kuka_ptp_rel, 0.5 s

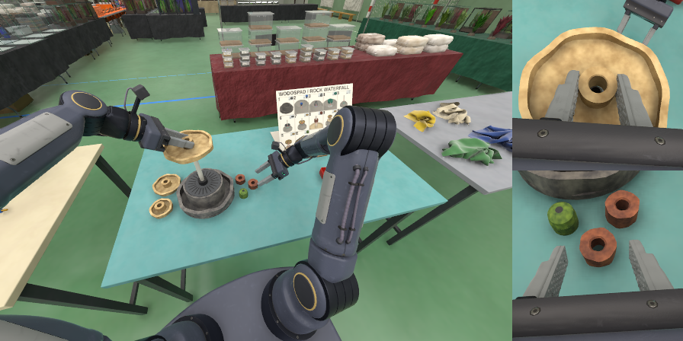R joints 3 30 -25 98 48 67 51, 483 -218 56, 18 75 -64, 97 -23 0, 61. L joints -10 21 9 79 23 61 112, 515 14 288, 19 -74 -64, -97 -25 0, 35. Torso joints 393. Base. Head -21 47. Camera 47 -30 607, 63 -25 -73, -37 -93 0

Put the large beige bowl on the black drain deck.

R: PTP_REL {A1 0.00, A2 1.55, A3 0.80, A4 0.83, A5 1.30, A6 -2.01, A7 -1.33}
L: PTP_REL {A1 0.36, A2 0.76, A3 0.11, A4 2.06, A5 0.56, A6 -2.45, A7 -1.54}
L: GRIP(26.8)
